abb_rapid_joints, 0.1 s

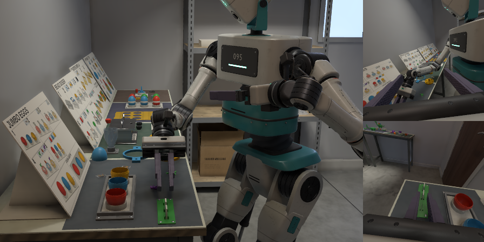R joints 39 -3 -48 78 -138 50 -17, 546 204 860, 38 76 -53, 90 -45 0, 22. L joints 4 55 22 110 -41 89 -57, 348 241 1109, 4 -99 -15, -100 -4 0, 128. Torso joints 341. Base. Camera 1081 1181 1325, -50 -83 -24, -86 51 1
T_ROB_R: MoveAbsJ [38.8,-2.7,-48.3,78.0,-137.7,49.7,-16.9], vmax, fine, tool0;
T_ROB_R: g_MoveTo 21.8;
T_ROB_L: MoveAbsJ [3.9,54.7,22.3,109.5,-40.9,89.2,-56.7], vmax, fine, tool0;
T_ROB_L: g_MoveTo 128.0;
Set_torso [341.3];
Set_base [0.0,0.0,0.0];

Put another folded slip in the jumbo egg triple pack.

T_ROB_R: MoveAbsJ [40.3,-6.3,-49.1,70.5,-137.3,46.0,-19.0], vmax, fine, tool0;
